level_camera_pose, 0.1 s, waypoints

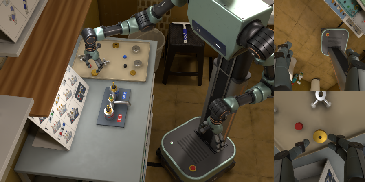R -258 1342 1323, 0 100 0, 88 0 -47, 45, tips 0 -33 145, 12 29 146, -12 28 146. L 350 1348 852, 0 100 2, -48 -2 88, 126, tips 0 75 145, 12 -74 147, -12 -74 147. Base. Camera 2244, 0 76 65, 100 1 0
R435835581500600500588500453045t500500500i500500500m500500500 L587837463500600502452498588126t500500500i500500500m500500500 B500500500

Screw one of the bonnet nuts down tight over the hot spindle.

R435836581500600500588500453042t500501500i500500501m500500501 L588837463500600501451499587126 B500499500
